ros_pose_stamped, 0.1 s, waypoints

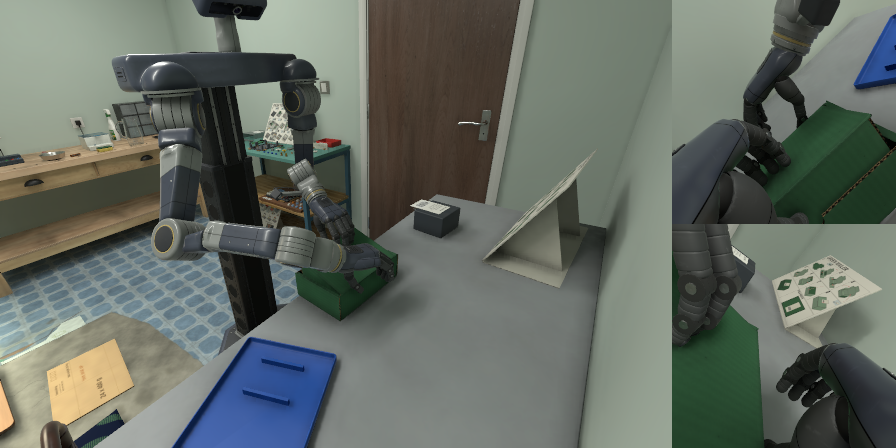R 546 -79 856, 13 32 -94, 34 87 34, 47, tips 14 16 124, 21 78 125, 4 78 125, -13 78 122, -28 80 110. L 405 -42 880, 31 -10 -95, -90 28 -33, 48, tips 15 -18 124, 21 -80 125, 4 -81 126, -12 -75 121, -27 -76 109. Base. Camera 883 -583 1305, -58 68 -44, 77 63 -5
right_pose: {position: {x: 0.5462, y: -0.0789, z: 0.8557}, orientation: {x: 0.183, y: 0.968, z: 0.170, w: 0.033}}
right_gripper: {position: 0.0468}
right_thumb: {thumb_x: 0.0144, thumb_y: 0.0159, thumb_z: 0.1244}
right_index: {index_x: 0.0212, index_y: 0.0777, index_z: 0.1252}
right_middle: {middle_x: 0.0039, middle_y: 0.0778, middle_z: 0.1251}
right_ring: {ring_x: -0.0128, ring_y: 0.0782, ring_z: 0.1218}
right_little: {little_x: -0.0278, little_y: 0.0802, little_z: 0.1096}
left_pose: {position: {x: 0.4051, y: -0.0419, z: 0.8798}, orientation: {x: -0.584, y: 0.795, z: -0.134, w: 0.097}}
left_gripper: {position: 0.0479}
left_thumb: {thumb_x: 0.0147, thumb_y: -0.0179, thumb_z: 0.1241}
left_index: {index_x: 0.0211, index_y: -0.0803, index_z: 0.1252}
left_middle: {middle_x: 0.0039, middle_y: -0.0813, middle_z: 0.1256}
left_ring: {ring_x: -0.0122, ring_y: -0.0746, ring_z: 0.1213}
left_little: {little_x: -0.0270, little_y: -0.0760, little_z: 0.1094}
base: {forward: 0.0000, left: 0.0000, turn_left: 0.000}

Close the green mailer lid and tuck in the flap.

right_pose: {position: {x: 0.5462, y: -0.0789, z: 0.8556}, orientation: {x: 0.181, y: 0.968, z: 0.171, w: 0.032}}
right_gripper: {position: 0.0458}
right_thumb: {thumb_x: 0.0158, thumb_y: 0.0158, thumb_z: 0.1245}
right_index: {index_x: 0.0214, index_y: 0.0772, index_z: 0.1252}
right_middle: {middle_x: 0.0039, middle_y: 0.0775, middle_z: 0.1250}
right_ring: {ring_x: -0.0128, ring_y: 0.0785, ring_z: 0.1218}
right_little: {little_x: -0.0277, little_y: 0.0810, little_z: 0.1096}
left_pose: {position: {x: 0.3997, y: -0.0419, z: 0.8734}, orientation: {x: -0.589, y: 0.805, z: -0.051, w: 0.039}}
left_gripper: {position: 0.0396}
left_thumb: {thumb_x: 0.0154, thumb_y: -0.0219, thumb_z: 0.1234}
left_index: {index_x: 0.0212, index_y: -0.0776, index_z: 0.1252}
left_middle: {middle_x: 0.0038, middle_y: -0.0765, middle_z: 0.1251}
left_ring: {ring_x: -0.0122, ring_y: -0.0745, ring_z: 0.1213}
left_little: {little_x: -0.0271, little_y: -0.0759, little_z: 0.1094}
base: {forward: -0.0001, left: 0.0000, turn_left: 0.000}
